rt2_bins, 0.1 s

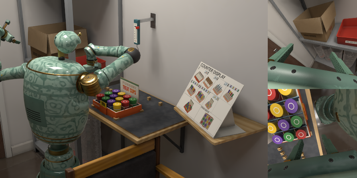R 304 -18 201, 0 -1 -100, -97 23 0, 55. L 185 631 423, 82 41 -41, 16 -83 -53, 110. Base. Camera -1296 -1654 1033, 72 59 -36, 63 -78 -1

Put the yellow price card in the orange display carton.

0 128 130 131 128 128 128 117 128 128 128 128 128 128 0 128 128 128
